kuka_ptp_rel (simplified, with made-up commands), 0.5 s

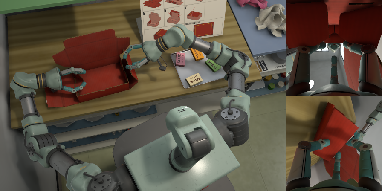R joints 53 47 -51 107 -102 68 127, 502 -96 102, 17 80 -57, 10 57 82, 49, tips 0 -21 142, 26 30 147, -24 28 147. L joints 51 27 -31 56 -102 117 -3, 547 121 87, -20 -95 -24, 88 -6 -48, 50, tips 0 35 146, 26 -18 146, -29 -17 146. Torso joints 338. Base. Camera -37 176 1116, 34 -22 -91, -47 -88 4

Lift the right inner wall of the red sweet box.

R: PTP_REL {A1 1.47, A2 -1.95, A3 -4.15, A4 0.19, A5 -6.27, A6 1.24, A7 3.87}
R: GRIP(41.0)
R: SET_thumb({thumb_x 0.0, thumb_y -4.7, thumb_z 1.6})
R: SET_index({index_x 3.0, index_y 2.9, index_z 1.6})
R: SET_middle({middle_x -3.2, middle_y 2.1, middle_z 1.3})
L: PTP_REL {A1 -1.06, A2 0.54, A3 0.90, A4 2.65, A5 0.15, A6 -0.71, A7 1.60}
L: GRIP(50.1)
L: SET_thumb({thumb_x 0.0, thumb_y 2.7, thumb_z 0.4})
L: SET_index({index_x 5.2, index_y -3.4, index_z 1.3})
L: SET_middle({middle_x -5.8, middle_y -3.9, middle_z 1.2})
SET_base({forward 0.1, left 0.0, turn_left 0.06})
